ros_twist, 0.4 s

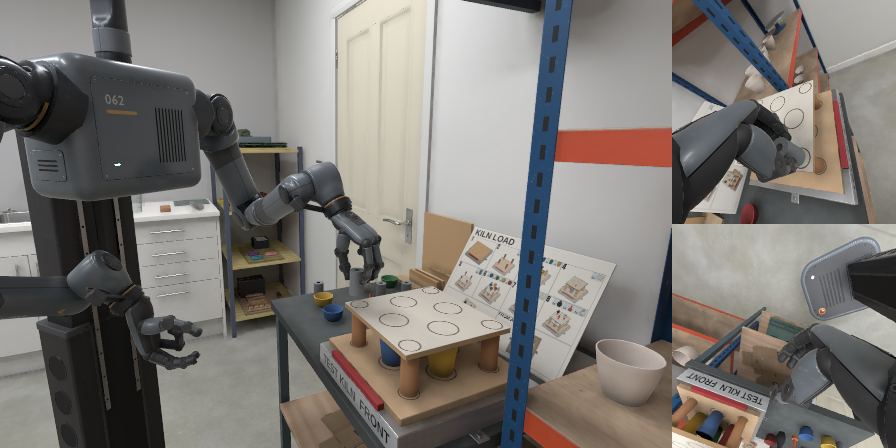R 237 -43 111, 86 47 -21, -18 -11 -98, 38, tips 17 20 123, 26 74 125, 6 74 125, -13 40 66. L 491 179 220, 0 0 -100, -98 18 0, 24, tips 17 -25 123, 25 -66 124, 6 -65 125, -14 -43 56. Base. Camera 783 -541 498, -42 88 -21, 90 43 0

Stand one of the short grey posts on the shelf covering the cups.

right_twist: {linear: {x: 0.000, y: 0.000, z: 0.000}, angular: {x: 0.00, y: 0.00, z: 0.00}}
right_gripper: {position: 0.038}
right_thumb: {thumb_x: 0.000, thumb_y: 0.000, thumb_z: 0.000}
right_index: {index_x: 0.000, index_y: 0.000, index_z: 0.000}
right_middle: {middle_x: 0.000, middle_y: 0.000, middle_z: 0.000}
right_ring: {ring_x: 0.000, ring_y: 0.000, ring_z: 0.000}
left_twist: {linear: {x: 0.015, y: -0.006, z: -0.022}, angular: {x: 0.00, y: 0.00, z: 0.00}}
left_gripper: {position: 0.009}
left_thumb: {thumb_x: 0.000, thumb_y: 0.000, thumb_z: 0.000}
left_index: {index_x: 0.000, index_y: 0.000, index_z: 0.000}
left_middle: {middle_x: 0.000, middle_y: 0.000, middle_z: 0.000}
left_ring: {ring_x: 0.000, ring_y: 0.000, ring_z: 0.000}
cmd_vel: {linear: {x: 0.000, y: 0.000}, angular: {z: 0.000}}
